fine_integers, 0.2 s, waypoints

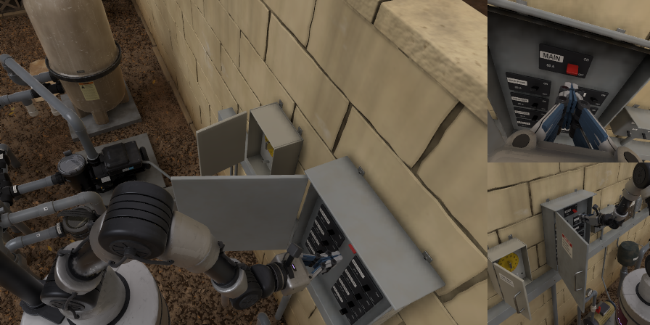R 317 -529 1408, 66 -70 -28, -73 -69 0, 0. Camera -97 -422 2259, 58 20 -79, 37 -93 4
31720,-52891,140761,20090,-8658,15123,0

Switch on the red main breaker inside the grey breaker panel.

33403,-54414,140062,20070,-8660,15118,5
